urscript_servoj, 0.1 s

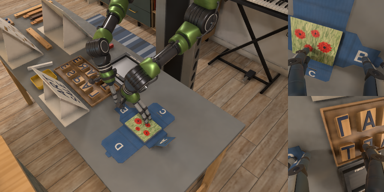R joints -14 -6 88 22 -66 122, 411 -123 44, -9 -22 -97, -39 -89 24, 126, tips 0 -75 146, 12 74 147, -12 73 147. L joints -19 6 71 32 -73 94, 457 58 27, 2 16 -99, -12 -98 -16, 126, tips 0 76 145, 12 -74 147, -12 -74 147. Torso joints 819. Base. Camera 970 445 845, -56 -37 -74, -51 86 -3
servoj([-0.2526, -0.1016, 1.5289, 0.3868, -1.1554, 2.1293]) # right
rq_move(0) # right
set_thumb([0.000, -0.075, 0.146]) # right
set_index([0.012, 0.074, 0.147]) # right
set_middle([-0.012, 0.073, 0.147]) # right
servoj([-0.3275, 0.1008, 1.2469, 0.5528, -1.2707, 1.6328]) # left
rq_move(0) # left
set_thumb([0.000, 0.076, 0.145]) # left
set_index([0.012, -0.074, 0.147]) # left
set_middle([-0.012, -0.074, 0.147]) # left
set_torso([0.819])
set_base([0.000, 0.000, 0.0000])

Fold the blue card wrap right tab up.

servoj([-0.2345, -0.1166, 1.5185, 0.3916, -1.1355, 2.1151]) # right
set_index([0.012, 0.074, 0.146]) # right
set_middle([-0.012, 0.074, 0.147]) # right
servoj([-0.3352, 0.1048, 1.2352, 0.5361, -1.2624, 1.6435]) # left
set_thumb([0.000, 0.077, 0.145]) # left
set_base([0.000, 0.000, 0.0001])
